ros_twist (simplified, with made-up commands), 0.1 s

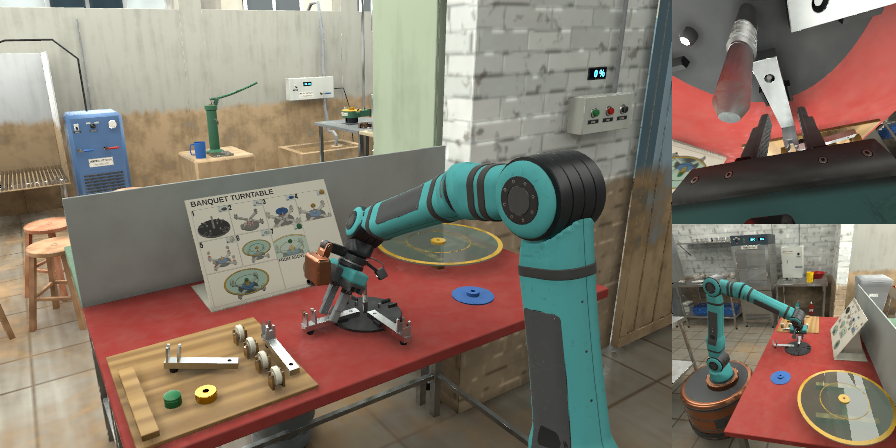R 662 211 38, -11 48 -87, -98 -21 0, 37. Camera -443 540 626, 91 -29 -30, -31 -95 -3

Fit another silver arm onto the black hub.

twist: {linear: {x: -0.036, y: 0.122, z: 0.153}, angular: {x: 0.04, y: 0.01, z: -0.18}}
gripper: {position: 0.037}
